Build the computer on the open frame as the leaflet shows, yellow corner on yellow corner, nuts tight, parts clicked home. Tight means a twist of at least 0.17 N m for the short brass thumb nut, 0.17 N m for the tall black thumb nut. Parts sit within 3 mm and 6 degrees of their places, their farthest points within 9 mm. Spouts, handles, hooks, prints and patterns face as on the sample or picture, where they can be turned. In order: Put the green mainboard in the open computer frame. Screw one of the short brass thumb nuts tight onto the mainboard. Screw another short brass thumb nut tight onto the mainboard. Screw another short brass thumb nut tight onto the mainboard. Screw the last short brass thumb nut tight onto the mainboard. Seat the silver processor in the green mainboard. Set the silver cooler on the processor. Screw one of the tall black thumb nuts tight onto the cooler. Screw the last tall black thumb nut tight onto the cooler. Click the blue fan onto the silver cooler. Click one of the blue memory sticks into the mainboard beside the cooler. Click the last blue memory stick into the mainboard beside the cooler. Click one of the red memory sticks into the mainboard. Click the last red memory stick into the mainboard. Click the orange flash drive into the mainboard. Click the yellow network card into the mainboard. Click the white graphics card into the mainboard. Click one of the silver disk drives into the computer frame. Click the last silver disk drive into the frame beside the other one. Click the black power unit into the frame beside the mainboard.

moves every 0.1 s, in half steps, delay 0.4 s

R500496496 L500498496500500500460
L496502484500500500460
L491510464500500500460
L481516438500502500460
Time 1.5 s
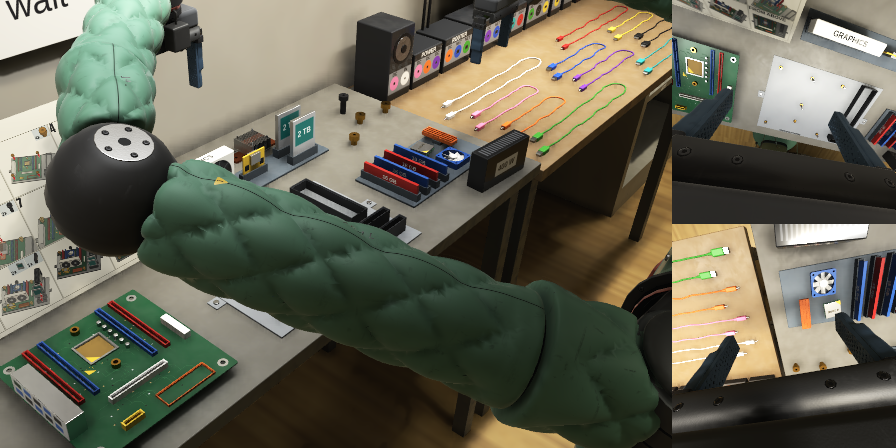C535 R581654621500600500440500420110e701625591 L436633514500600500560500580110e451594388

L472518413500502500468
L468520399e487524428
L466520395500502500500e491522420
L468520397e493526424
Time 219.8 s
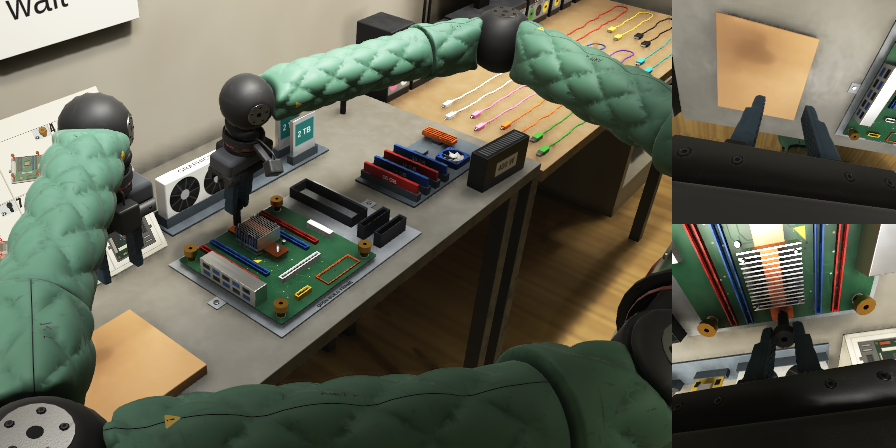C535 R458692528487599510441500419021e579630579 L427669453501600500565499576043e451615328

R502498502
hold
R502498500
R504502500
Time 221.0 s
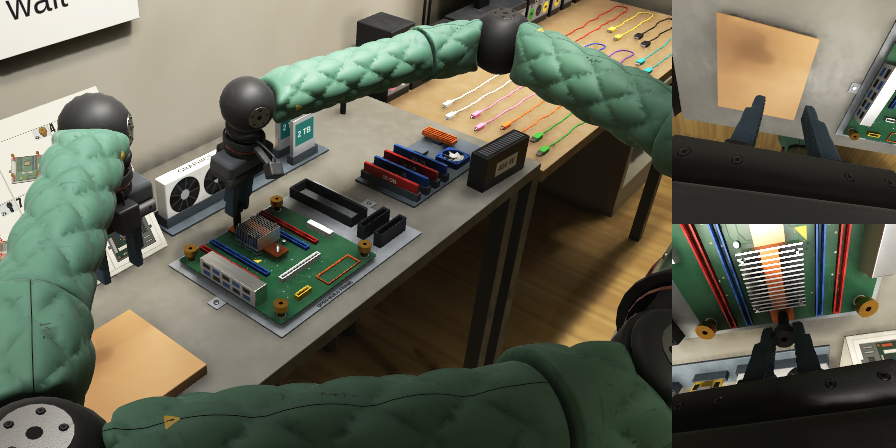C535 R458693529487599509441500419021e579631580 L427669453501600500565499576043e451615328

hold
R502496498496500494500
R502496498490500486500
R502496500488500484500
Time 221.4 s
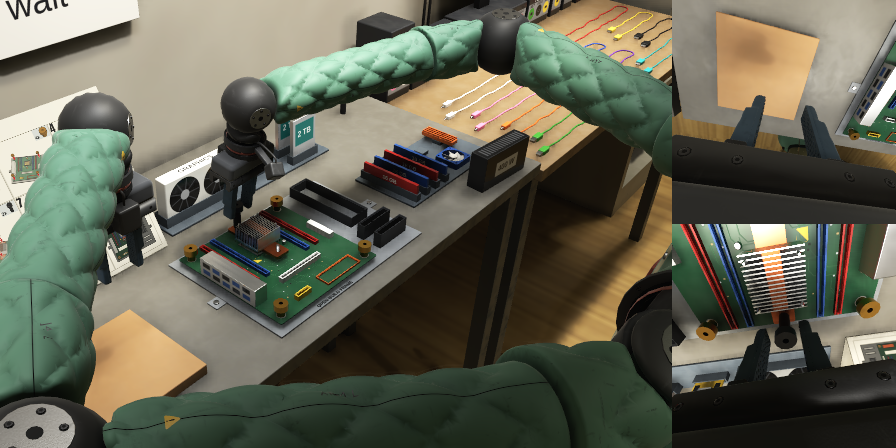C535 R459694529487599509441500419034e579631580 L427669453500600500565500576043e451615328

R504496500488500484500
R504494500492500490500
hold
hold
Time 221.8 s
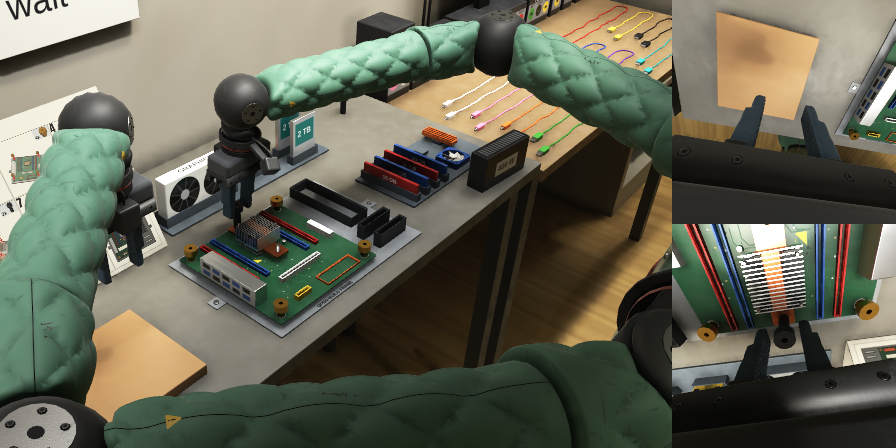C535 R458693528492600506441500419034e578631579 L427669453500600500565500576043e451615328

R504496500500500500466
hold
hold
hold
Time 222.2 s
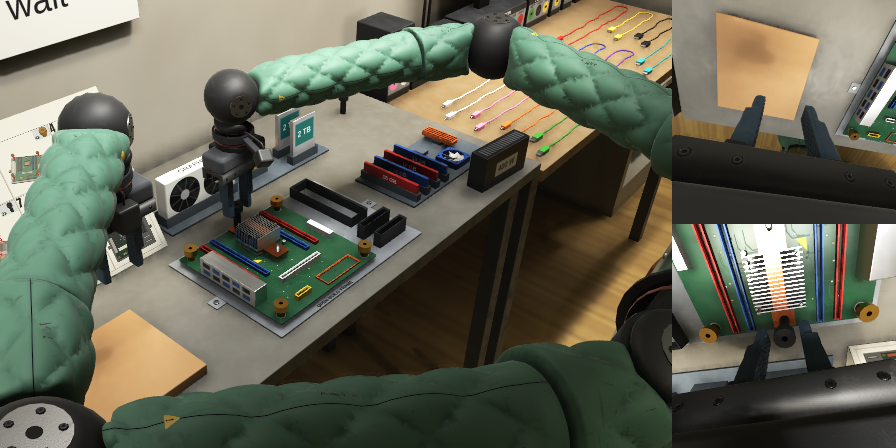C535 R459693528500600500441500419034e576632577 L427669453501600500565500576043e451615328

hold
hold
R502498502500530500500
R502498502500562500500
R502498502500586500500
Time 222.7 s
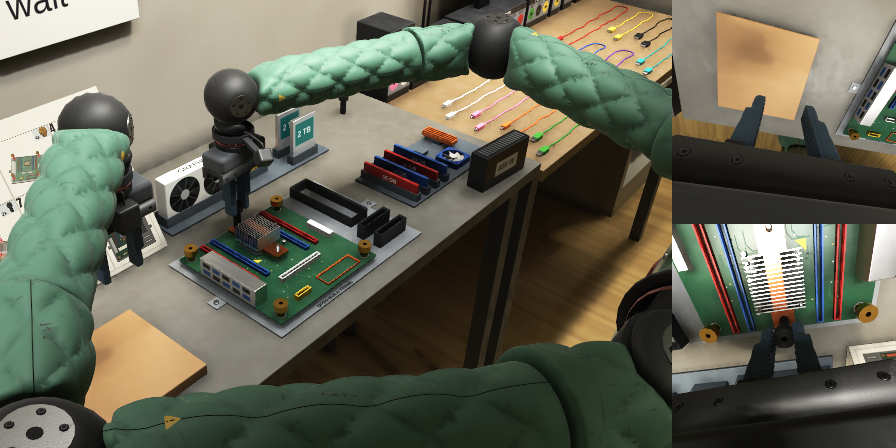C535 R459693528500600500441500419021e576632577 L427669453501600500565499576043e451615328

R502498502500598500500
R502498502500606500500
R502498502500606500500e488498492
R504498502500606500500
